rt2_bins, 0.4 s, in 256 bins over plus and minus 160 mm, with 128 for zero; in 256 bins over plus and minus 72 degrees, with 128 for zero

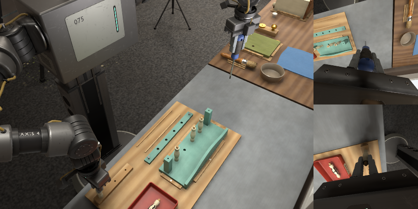R 428 -295 97, 0 0 -100, -99 -12 0, 15. L 473 350 321, 0 1 -100, 30 95 1, 32. Base. Camera 860 -433 925, -49 47 -74, 71 71 -2

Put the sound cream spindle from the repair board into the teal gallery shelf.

0 128 129 148 128 128 128 254 128 128 128 128 128 128 255 128 128 128
